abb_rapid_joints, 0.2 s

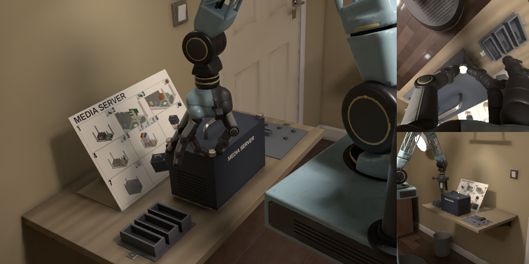R joints 12 19 20 136 -14 27 -37, 495 46 199, 0 0 -100, 55 83 0, 14, tips 0 -19 174, 30 96 176, 0 18 177, -30 106 172. Torso joints 571. Base. Camera -272 776 796, 66 -59 -46, -70 -71 -8
MoveAbsJ [11.8,19.2,19.7,135.9,-13.7,26.6,-37.3], vmax, fine, tool0;
g_MoveTo 13.8;
Set_thumb [0.0,-19.1,174.5];
Set_index [30.3,95.7,175.6];
Set_middle [0.0,18.0,176.9];
Set_ring [-30.3,106.1,171.5];
Set_torso [570.7];
Set_base [0.0,0.0,0.0];

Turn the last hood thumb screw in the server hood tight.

MoveAbsJ [12.4,18.7,20.5,136.0,-13.7,27.0,-39.2], vmax, fine, tool0;
g_MoveTo 1.3;
Set_thumb [0.0,-20.1,174.5];
Set_index [30.3,95.9,175.5];
Set_middle [0.0,17.0,176.9];
Set_ring [-30.3,107.1,171.5];
